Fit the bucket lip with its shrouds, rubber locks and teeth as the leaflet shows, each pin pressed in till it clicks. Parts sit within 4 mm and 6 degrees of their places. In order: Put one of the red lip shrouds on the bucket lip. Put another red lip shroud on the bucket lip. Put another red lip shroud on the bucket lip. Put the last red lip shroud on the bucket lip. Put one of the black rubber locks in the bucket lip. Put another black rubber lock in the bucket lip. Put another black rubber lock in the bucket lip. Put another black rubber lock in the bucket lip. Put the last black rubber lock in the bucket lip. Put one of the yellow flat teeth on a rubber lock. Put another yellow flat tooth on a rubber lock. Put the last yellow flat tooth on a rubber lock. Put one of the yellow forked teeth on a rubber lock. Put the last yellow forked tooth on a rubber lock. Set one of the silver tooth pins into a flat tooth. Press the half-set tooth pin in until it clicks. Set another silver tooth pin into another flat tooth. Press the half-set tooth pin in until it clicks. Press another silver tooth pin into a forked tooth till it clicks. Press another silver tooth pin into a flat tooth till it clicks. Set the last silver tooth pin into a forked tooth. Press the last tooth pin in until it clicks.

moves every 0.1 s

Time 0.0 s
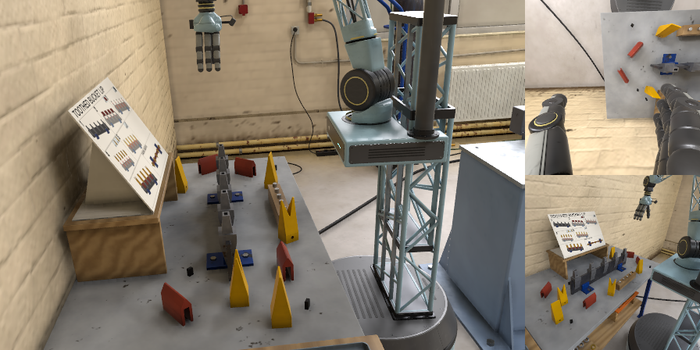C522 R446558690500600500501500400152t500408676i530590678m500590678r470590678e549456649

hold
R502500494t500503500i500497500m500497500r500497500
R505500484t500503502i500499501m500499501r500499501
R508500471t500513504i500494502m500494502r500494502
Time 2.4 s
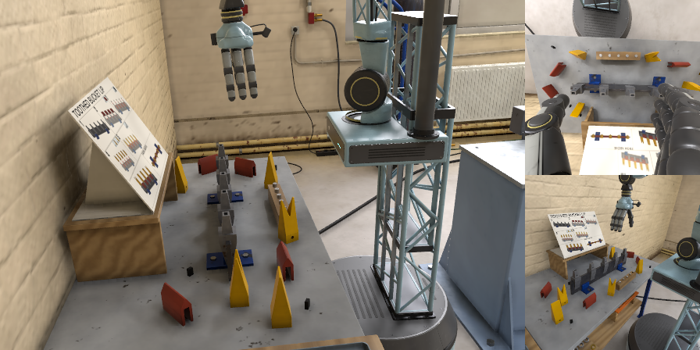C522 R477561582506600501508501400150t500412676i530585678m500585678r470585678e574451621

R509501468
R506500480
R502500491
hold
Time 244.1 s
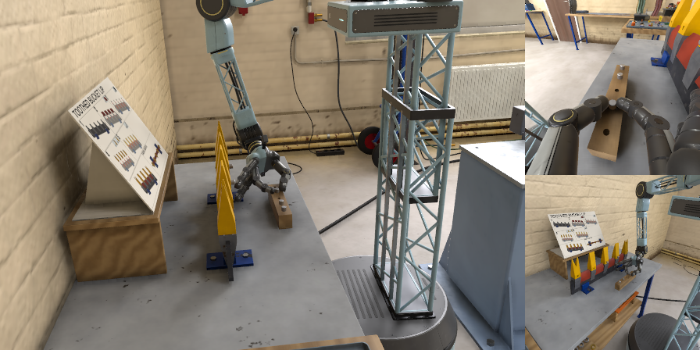C522 R499646593529538412405504470012t500482677i530624657m500517679r470625657e458506658

Rt500507497i500498502m500489496r500498502
Rt500513494i500494505m500478490r500493506
Rt500518490i500493506m500470484r500493506
Rt500517491i500492506m500471485r500492506
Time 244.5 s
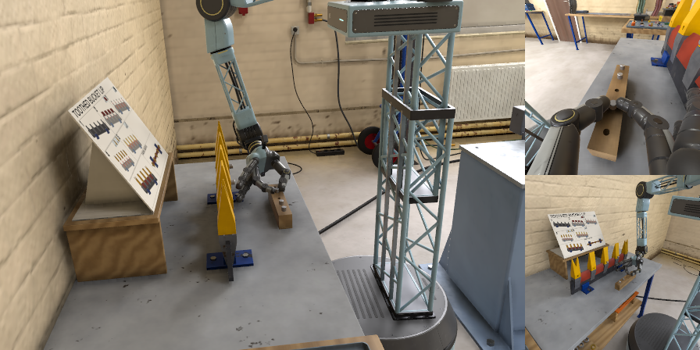C522 R499646593529538412405504470008t500484676i530620661m500515678r470619661e458506658

R500500500t500518491i500492506m500470485r500492506
R500499500t500518492i500492506r500492506
R500497500i500492505r500492505
R500493500i500492505r500492505
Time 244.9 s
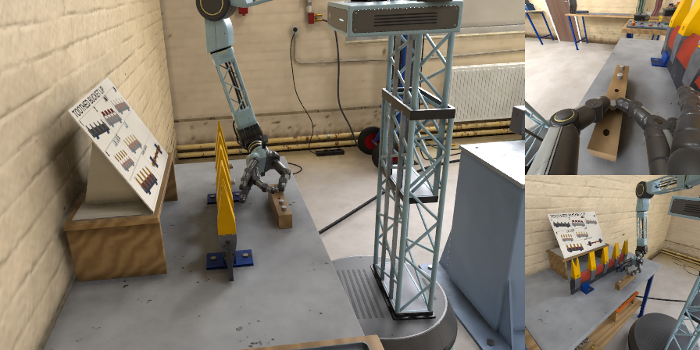C522 R499646593529538412405504470007t500485675i530610668m500515678r470610668e458506658

R500490500i500492505r500492505
R500488500i500492505r500492505
R500487500i500492504r500492504
R500485500e499486503
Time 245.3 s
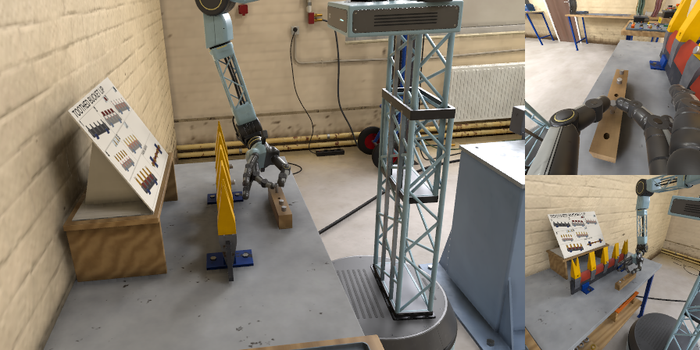C522 R499641593529538412405504470007t500485675i530600674m500515678r470600674e457501658

R500483500i500495502e499485503
R500483500i500496502r500497501e498482501
R500483500e498482500
R501485499500499502500e499483502
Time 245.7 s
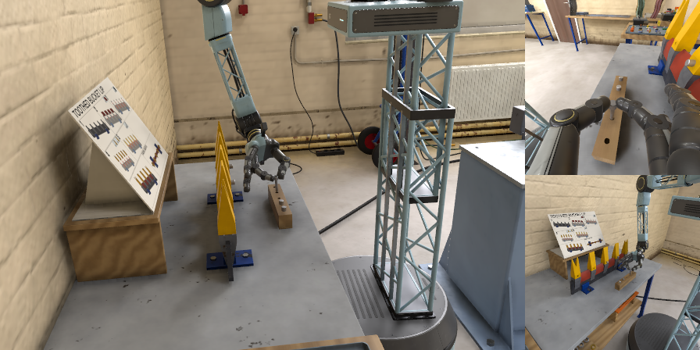C522 R499635593529538412405504470007t500485675i530595676m500515678r470595676e457495659

R502487499499499505500
R502491498499499509500
R503494497498499513500
R503497496499499517500
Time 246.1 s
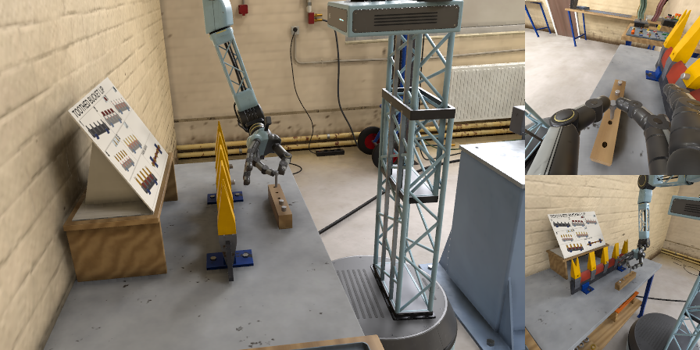C522 R499631592526540412405492469007t500485675i530594677m500515678r470595676e458490662

R504500497499499519500
R503501499500498520500e511498530
R501501503500498520500
R497498508500498520500
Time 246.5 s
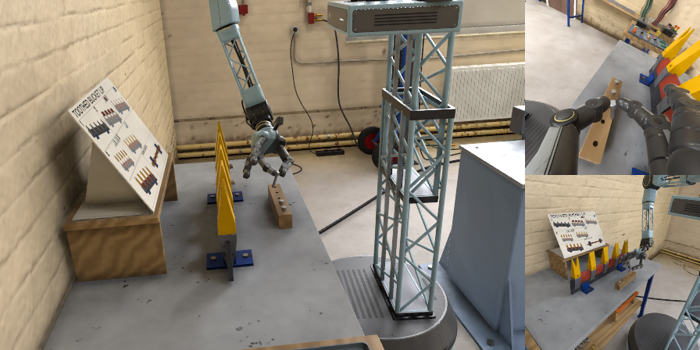C522 R500631592516545412412467466007t500485675i530594677m500515678r470595676e462490674

R494495513501498520500
R491491517502497520500
R490489519502497520500
R489488521502497520500
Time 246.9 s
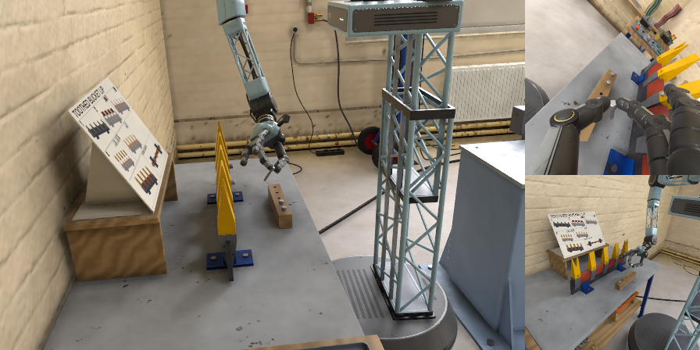C522 R497628598506550413426444462007t500485675i530594677m500515678r470595676e467485685

R489487521503497519500
R488487522503497519500e519481529
R489488522504497519500e521482530
R489491523504497519500e522485530
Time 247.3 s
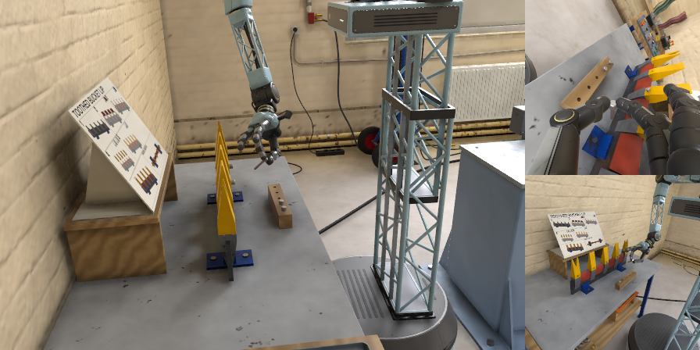C522 R492624607496554416445428457007t500485675i530594677m500515678r470595676e474477697

R491492523504496519500
R492497524505496519500
R494500525506496519500
R495503525506496519500
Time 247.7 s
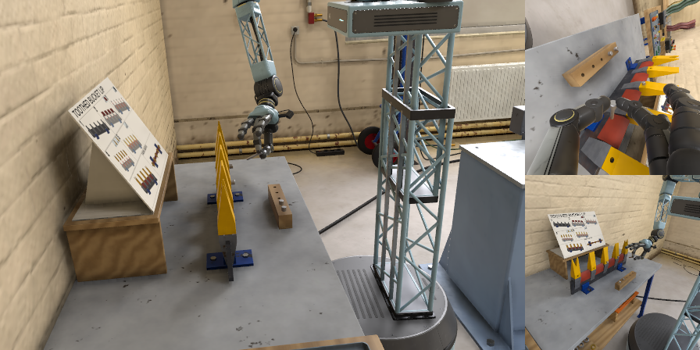C522 R488622617486557419468420449007t500485675i530594677m500515678r470595676e482473708

R495504524506496519500
R493505522507496518500e524504524
R491505519508495518500e523504522
R489504515507496517500
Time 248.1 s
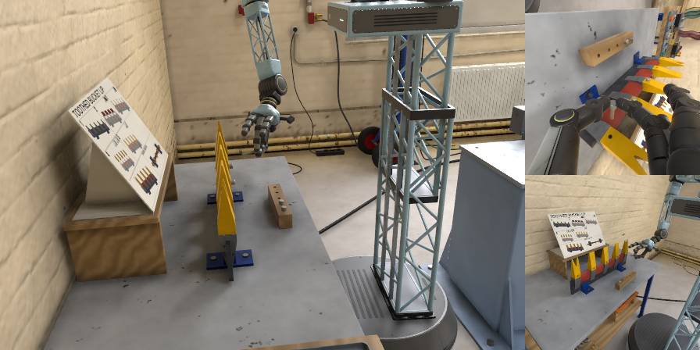C522 R485624625477559423493420441007t500485675i530594677m500515678r470595676e491474717

R487503511507496515500
R485503506505497511500
R482501503504498507500
R485501502
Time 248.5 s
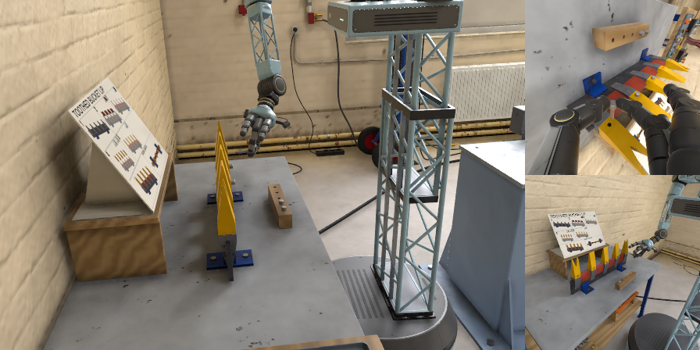C522 R479625629470560426508424435007t500485675i530594677m500515678r470595676e494475720

R492500501
hold
hold
hold
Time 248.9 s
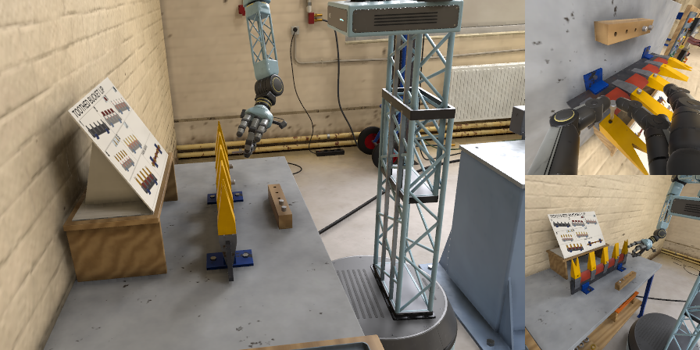C522 R477625629470561426509425435007t500485675i530594677m500515678r470595676e494475719

R498500500
R495500500500501499500
R493500499
R494500499500501499500
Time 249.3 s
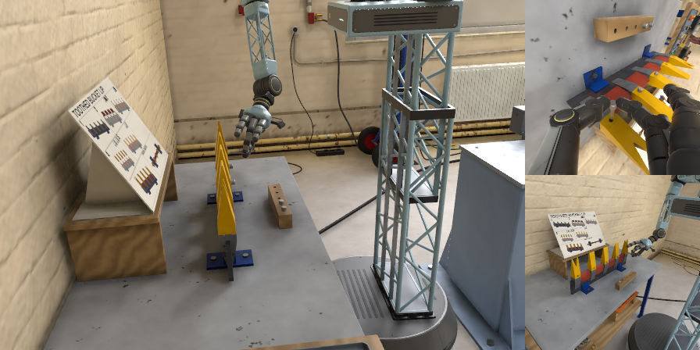C522 R475625629470561426508425435007t500485675i530594677m500515678r470595676e493475719

R496500500
R497500501
R497500500
R496500499
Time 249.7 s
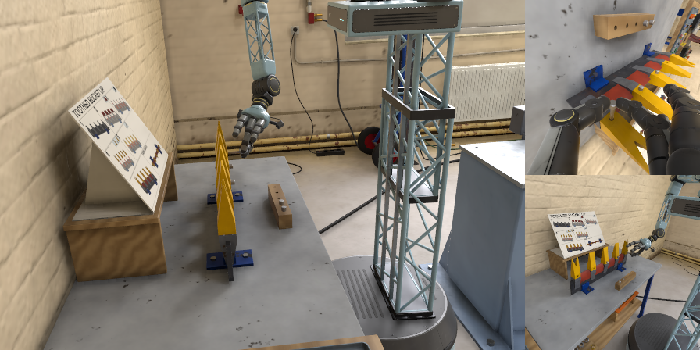C522 R474625629470561427507425435007t500485675i530594677m500515678r470595676e492474718

R494500499
R494500499
R494500499
R494500499
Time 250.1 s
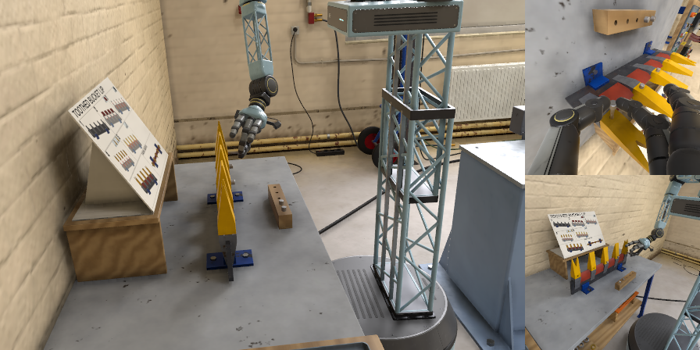C522 R472625628470561427507425435007t500485675i530594677m500515678r470595676e491474717

R494500500
R494500500
R494499500
R494499499
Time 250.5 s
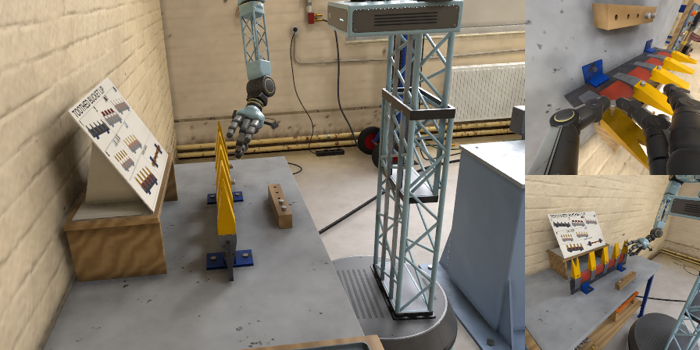C522 R470625628470561427507425435007t500485675i530594677m500515678r470595676e490474716

R493500499
R493500499t500517493m500469484
hold
hold
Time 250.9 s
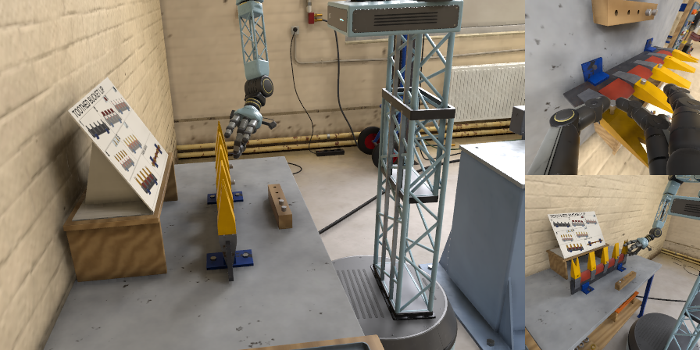C522 R468625628470561427507425435007t500484675i530594677m500515678r470595676e489473715

hold
Rt500512495m500480491
R500501500t500503499m500495498
Rt500499500m500501500
R502500500
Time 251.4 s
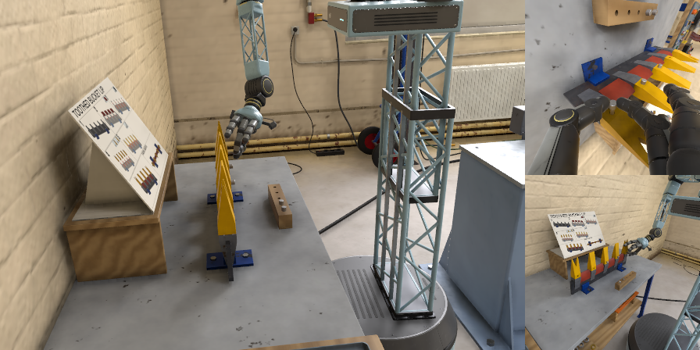C522 R468625628470561427507425435010t500483676i530594677m500517678r470595676e489474715

R505499499t500499500e504500504
R509498499t500499500m500500499e507500507
R510495496t500497500m500503500
R509492494t500495499i500513494m500504500r500512494
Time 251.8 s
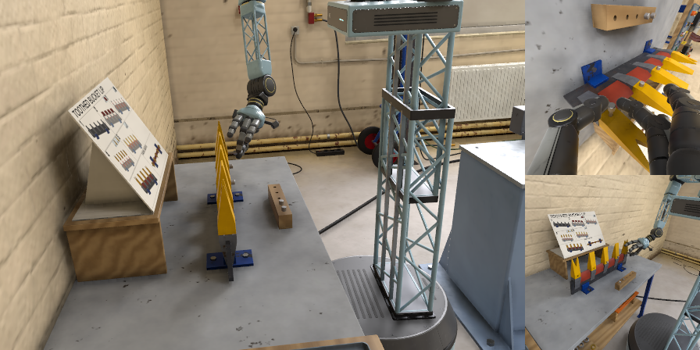C522 R471624628470561427507425435013t500481676i530594677m500517678r470595676e491473717

R505491491t500496500i500519489r500520489
R501491491t500497500i500518489r500520488
R496494494i500515490r500516489
R492497497i500513490r500511491
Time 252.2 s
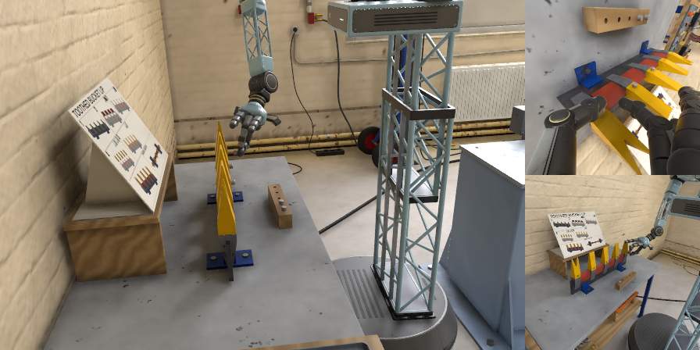C522 R472621624470561427507425434020t500477676i530615665m500521678r470617664e491471717

R489500499r500507494
R487500499i500505495
R485500499r500502498
R484500498
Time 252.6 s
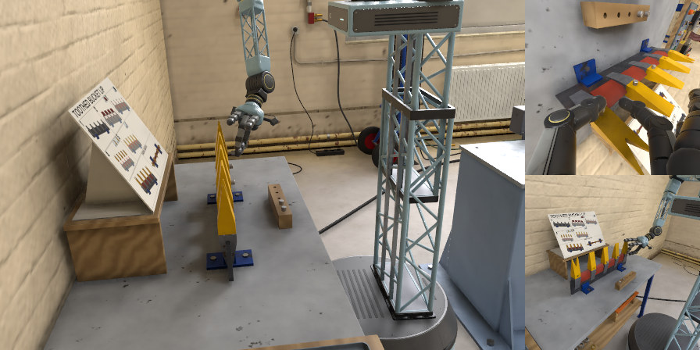C522 R469621624470561427506425434020t500477675i530623658m500521678r470624658e489471715

R484500498i500501499r500501499
R485500499t500499501
R488499499i500501500
hold
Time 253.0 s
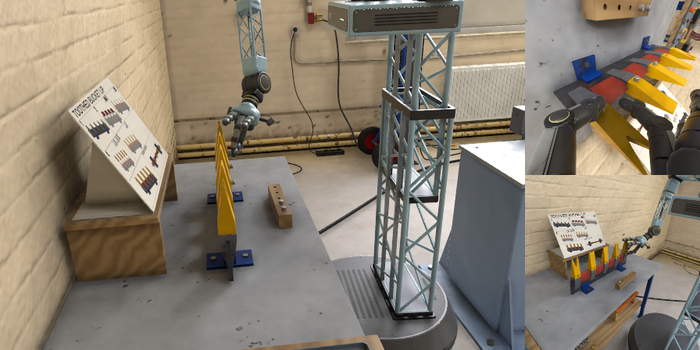C522 R466621624471562427506425434020t500477676i530625656m500521678r470624657e488470713

hold
Rt500499501
hold
R496500499
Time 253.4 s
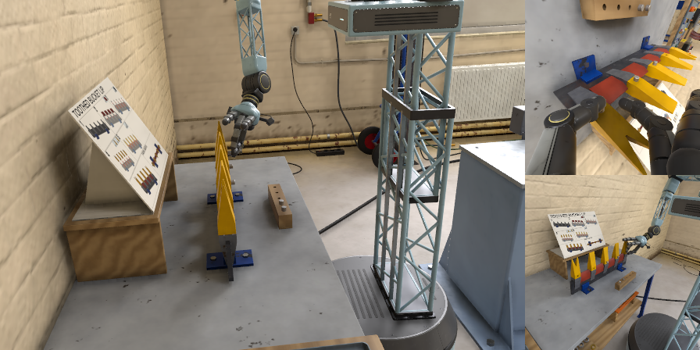C522 R466621624470562427505425434021t500477676i530625657m500521678r470624657e488470713

R504500499
R511500498498500498500
R518500496496501493500
R519500492494503488500t500501499e497503497
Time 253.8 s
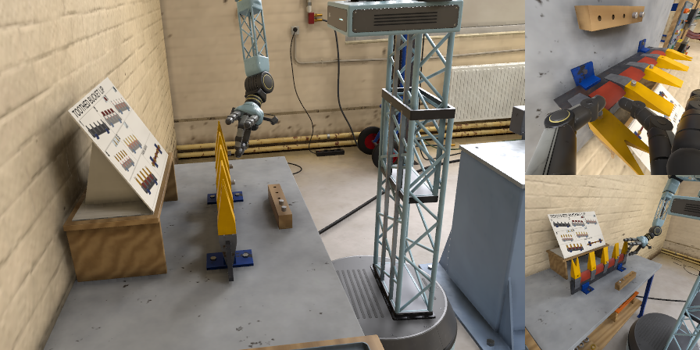C522 R471621623473561425500422437022t500476677i530625657m500521678r470624657e488470714

R517500487493504485500
R515502482492505483500
R516503478493504482500
R519505475493504481500
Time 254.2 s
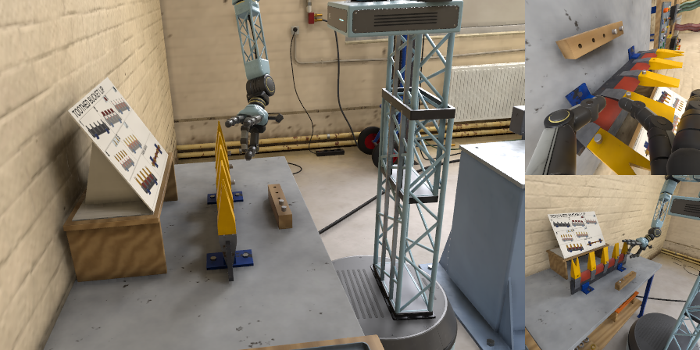C522 R478622616482559421477419445020t500477676i530625657m500521678r470624657e484472709

R523505475493504481500
R525507476494504480500
R526507476495504480500
R526507476495504480500
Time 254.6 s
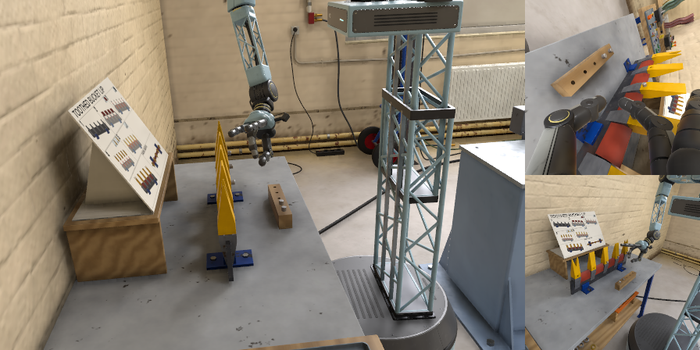C522 R488624606492556417452425454020t500477676i530625657m500521678r470624657e477477701

R527507475495504480500
R526508476496503480500e486518481
R526508475496503480500e486520479
R523508474497503480500
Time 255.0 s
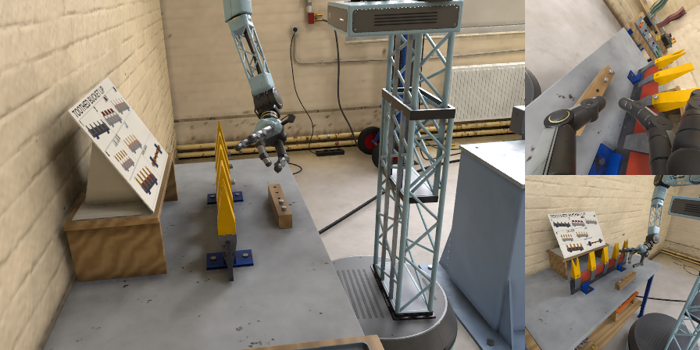C522 R499627596503551414431439461020t500477676i530625657m500521678r470624657e472485694

R520508473497503480500
R514508471498503480500
R509509469498502480500
R503510467499502480500
